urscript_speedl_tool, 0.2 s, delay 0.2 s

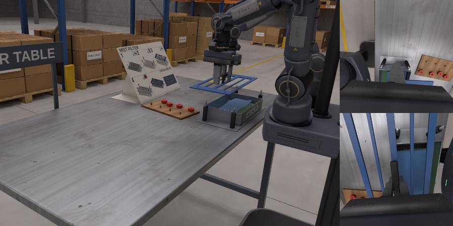R 292 338 1518, 0 100 0, 86 0 -51, 14. L 198 285 1226, 0 100 0, -85 0 53, 0. Base. Camera 491, 2 33 94, 100 -5 0

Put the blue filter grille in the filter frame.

speedl(in_tool([-0.065, 0.083, 0.004, 0.00, 0.00, 0.03]), a=5) # right
rq_move(239) # right
speedl(in_tool([0.000, 0.000, 0.000, 0.00, 0.00, 0.00]), a=5) # left
rq_move(255) # left
set_base([0.000, 0.000, 0.00])
